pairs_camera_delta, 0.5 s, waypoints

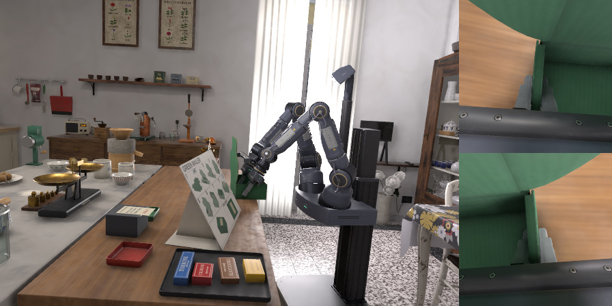R 52 176 1845, -51 86 7, -10 -15 98, 10. L 75 199 1627, -55 83 7, -11 -16 98, 9. Base. Camera 463, 6 -99 -15

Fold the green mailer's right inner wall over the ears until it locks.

R: position x=+5 y=-1 z=+1 rotation rx=+0.0 ry=-0.3 rz=+2.0 grip=+4 | L: position x=+6 y=+2 z=+0 rotation rx=-0.1 ry=+0.0 rz=-0.1 grip=+15 | base forward=+0 left=+0 turn_left=+0.0
